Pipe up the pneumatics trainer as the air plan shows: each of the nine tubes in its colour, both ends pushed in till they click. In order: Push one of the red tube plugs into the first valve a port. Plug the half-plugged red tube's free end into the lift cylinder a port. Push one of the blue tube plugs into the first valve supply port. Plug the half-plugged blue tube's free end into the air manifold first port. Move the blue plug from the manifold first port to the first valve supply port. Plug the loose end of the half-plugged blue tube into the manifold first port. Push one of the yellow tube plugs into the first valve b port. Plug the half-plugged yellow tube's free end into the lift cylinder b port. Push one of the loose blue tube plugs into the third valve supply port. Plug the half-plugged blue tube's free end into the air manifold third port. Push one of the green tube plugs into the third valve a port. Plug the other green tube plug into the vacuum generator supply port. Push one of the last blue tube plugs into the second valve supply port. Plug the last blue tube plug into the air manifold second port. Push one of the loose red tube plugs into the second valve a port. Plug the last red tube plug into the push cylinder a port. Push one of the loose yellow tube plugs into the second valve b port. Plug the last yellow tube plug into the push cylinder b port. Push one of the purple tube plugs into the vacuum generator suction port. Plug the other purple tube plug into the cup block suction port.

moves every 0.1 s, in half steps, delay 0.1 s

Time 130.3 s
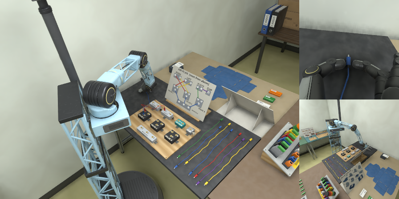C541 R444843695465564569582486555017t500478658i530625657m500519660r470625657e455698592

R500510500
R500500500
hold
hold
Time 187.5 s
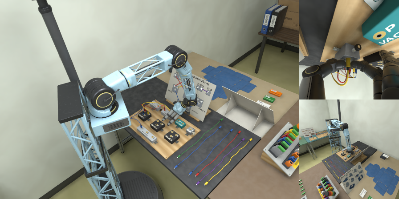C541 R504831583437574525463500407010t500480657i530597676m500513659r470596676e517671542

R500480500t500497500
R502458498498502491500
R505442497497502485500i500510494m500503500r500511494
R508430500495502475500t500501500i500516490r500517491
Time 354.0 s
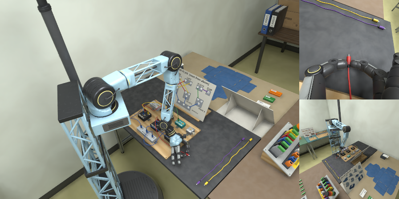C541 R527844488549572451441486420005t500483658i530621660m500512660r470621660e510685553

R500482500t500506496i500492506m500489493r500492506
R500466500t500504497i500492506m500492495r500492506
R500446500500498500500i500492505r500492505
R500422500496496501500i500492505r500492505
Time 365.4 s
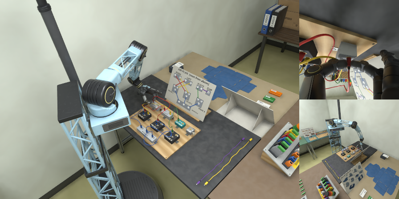C541 R470831626557574465552500586006t500484657i530598675m500513659r470604672e456683593

Ri500497501r500496502
Rr500496502
Rr500496502
Rt500511495i500502499m500483491r500499500
R502510498t500505498i500514493m500492496r500511493
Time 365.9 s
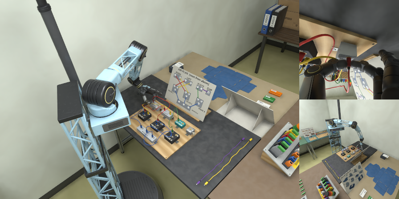C541 R470831626557574465552500586006t500483657i530595676m500513659r470599675e456683593

Rt500498500i500521488m500502500r500522485
R502508498t500495501i500524484m500506501r500523484
Rm500506502
R502500500t500496501i500510492m500505502
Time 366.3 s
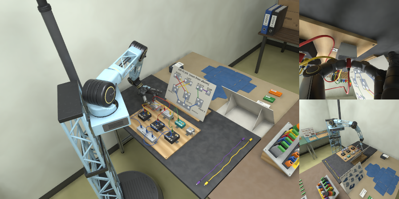C541 R470832626557574465552500586014t500480657i530620661m500518659r470622659e456683593

R500494500m500502501
R498486500502500502500t500499500r500501499
R498470500503500505500t500501500
R498450502504502509500
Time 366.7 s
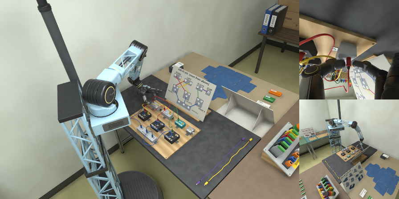C541 R470829626556575466552500586018t500478658i530625657m500520660r470624657e458680592

R495432503506502520500
R493420505512502535500
R497422506518504546500e602392436
R499440504518506552500e606416427
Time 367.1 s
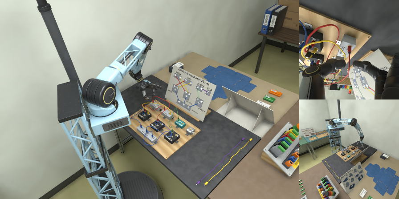C541 R468816627543586471552503585017t500479658i530625657m500520660r470624657e467667588

R498458502518506552500
R498468500519504550500
R501472494519504549500
R501474486520504545500
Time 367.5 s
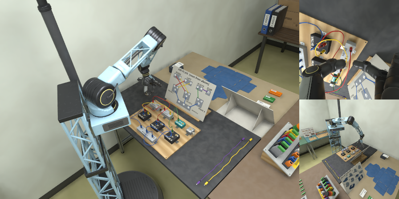C541 R467808628510598482551510585017t500479658i530625657m500520660r470624657e489654572

R493474464527502530500
R482472437536498515500
R482474417533496506500
R496482407526494503500e504420458
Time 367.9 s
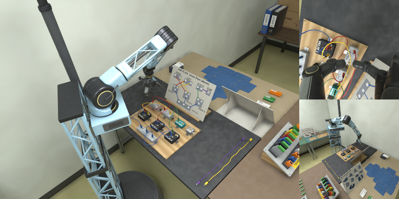C541 R464801617493600505549499587017t500479658i530625657m500520660r470624657e506642551

R512492409518492500500e501432465
R516494409513490498500
R516496407511488498500
R521496404509486498500e553498419
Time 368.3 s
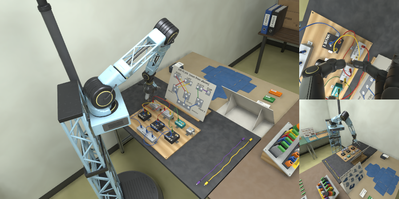C541 R467800601493599515544489589017t500479658i530625657m500520660r470624657e506632546

R526498395509482496500e565512396
R532500386507480493500e557506395
R535500381506476491500e547500397
R538498379504472491500e538494397
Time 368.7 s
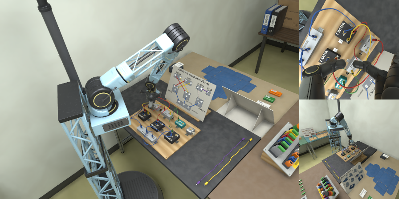C541 R474799575495598521528481594017t500479658i530625657m500520660r470624657e520633521

R542500380502470488500
R544500380500468490500
R544500380496466489500e507472430
R547500383494464489500e500468439
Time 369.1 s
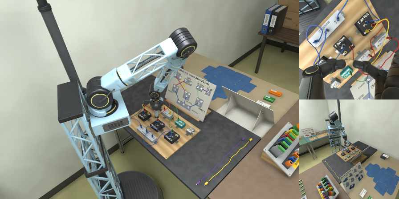C541 R482799550498598521504479598017t500479658i530625657m500520660r470624657e525629501

R549502383492464490500e495464450
R551500384489466492500
R555500386487466491500
R557502387487466493500
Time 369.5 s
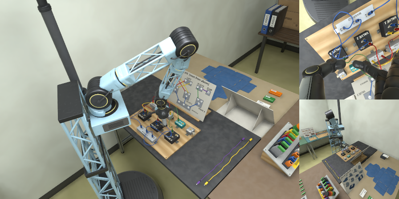C541 R492799529500599516481484597017t500479658i530625657m500520660r470624657e524624493

R559502387485466495500
R561502387482468497500
R562504392480472500500e485478526
R565506395479474502500
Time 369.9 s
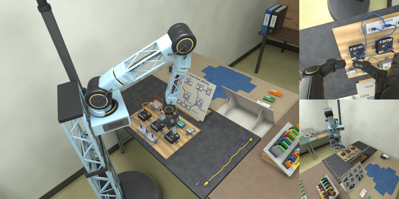C541 R504800505500600506457494590017t500479658i530625657m500520660r470624657e521618490

R568508393479476504500
R570510393478478508500
R571512396477482512500
R575514398477486514500
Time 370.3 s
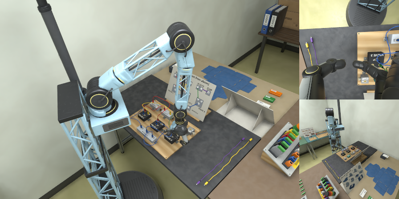C541 R519802480494599491441504581017t500479658i530625657m500520660r470624657e521618495

R577518399478490518500
R578524401477492522500e522568543
R580530403479494526500e529586538
R578538413480496529500e535602521
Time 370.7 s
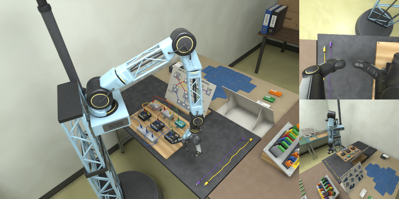C541 R534806458480595476435505576017t500479658i530625657m500520660r470624657e526630500

R571548426482498531500e538612495
R566556433481500533500e536624483
R557560446484502531500e532628470
R547564458486502530500e528630452
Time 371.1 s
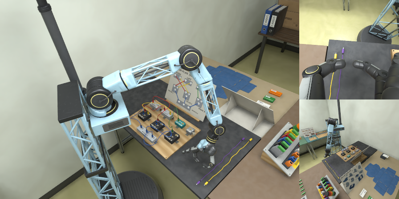C541 R546815445461586467434499575017t500479658i530625657m500520660r470624657e531648497

R539566465488500528500e522632437
R533566468491500527500
R530564473491500525500e504630429
R523564478492500521500e496628426
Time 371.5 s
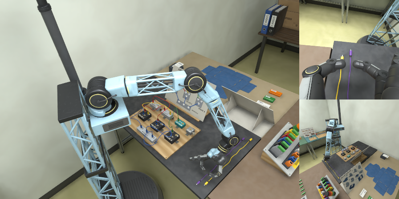C541 R554827437444573462436490576017t500479658i530625657m500520660r470624657e536675486

R519558477495500517500
R509552483496500511500
R501540494497500506500
R498526500
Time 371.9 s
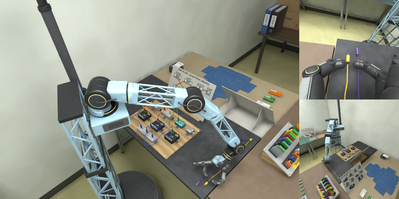C541 R557839433435564459437486577017t500479658i530625657m500520660r470624657e534700475

R500512500500500500500
hold
hold
R500498500500498500500
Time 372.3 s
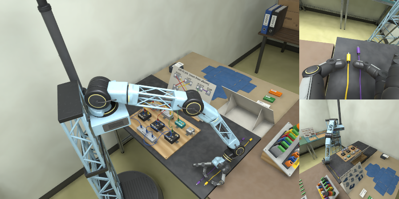C541 R557841433435564459438485577017t500479658i530625657m500520660r470624657e533706474

hold
hold
R498500500
R496502497
R493502495
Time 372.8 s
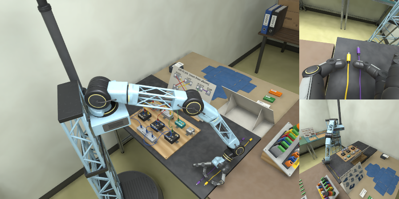C541 R557841433435564458437485576017t500479658i530625657m500520660r470624657e533705474

R491504494
R491504494
R493504495
R493504495
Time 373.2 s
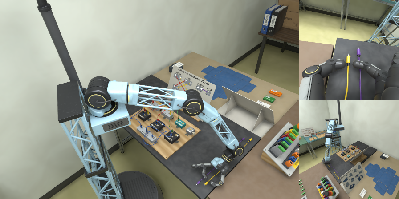C541 R555842432435563458437485576017t500479658i530625657m500520660r470624657e533705474

R493504495
R493506495
R494508497
R496510499
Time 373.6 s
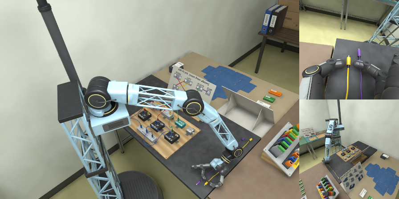C541 R554843431435564458437485576017t500479658i530625657m500520660r470624657e533705473

R498510500
R498510500
R498510498
R500500500t500499501
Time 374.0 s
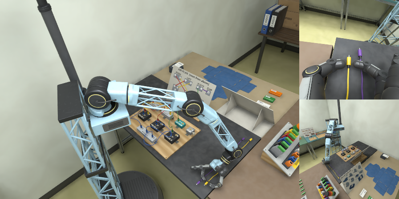C541 R553844431435564458437486576016t500480657i530625657m500520660r470624657e532707473

hold
hold
R498500500
hold
hold
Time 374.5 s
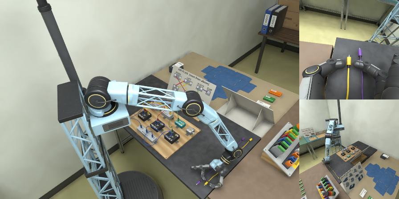C541 R553844431435564458437486576017t500479658i530625657m500520660r470624657e532707473

R498500500t500502500m500497500
Rt500505500m500495500
Rm500495500
Rt500504500m500495500
Rt500503500m500495500
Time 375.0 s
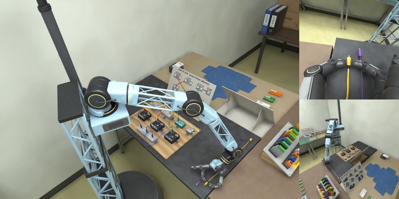C541 R553844431435564458437486576009t500483658i530625657m500516660r470624657e532706473

Rt500503500m500495500
Rt500500499m500498499
Rt500504497i500497502m500491494r500496504
Rt500508494i500493506m500485490r500493506
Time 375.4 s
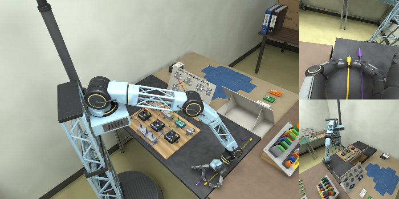C541 R553844431435564458437485576005t500484658i530625657m500513661r470624657e532706473

Rt500506496i500493506m500489493r500493506
R500498500t500505497i500492506m500491495r500492506
R500490500t500506496i500492506m500489493r500492506
R500476500498504498500t500508495i500492506m500486491r500492506
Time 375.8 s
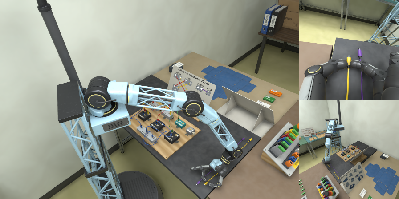C541 R553844431435564459437485576005t500484658i530615665m500512660r470618663e533706473

R500458502497512493500i500492505r500492505
R495440505494520487500t500505497i500492505m500491495r500492505
R488424518491532482500i500493504r500492505e517392509
R482412531488544477500t500507496i500493504m500488493r500492505e513376515
